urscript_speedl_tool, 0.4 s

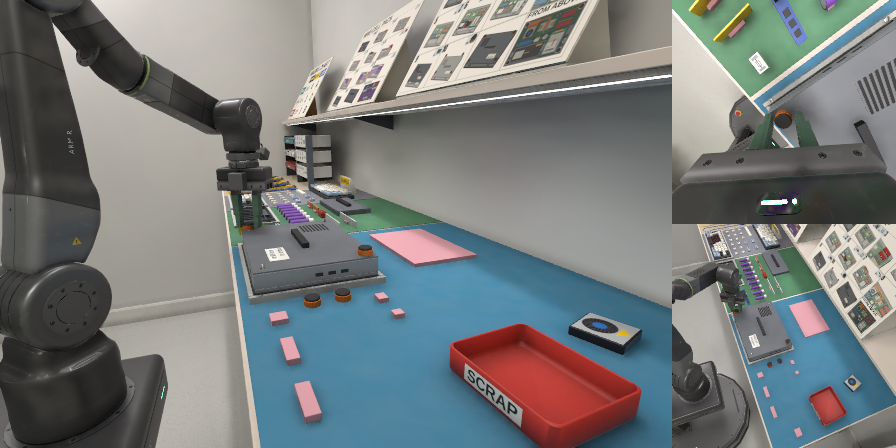R -200 190 798, 0 100 0, 97 0 -22, 31. Base. Camera 256, -1 24 97, 100 3 0

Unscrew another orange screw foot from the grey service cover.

speedl(in_tool([-0.001, -0.002, -0.001, -0.01, 0.00, -1.22]), a=5)
rq_move(208)
set_base([0.000, 0.000, 0.000])
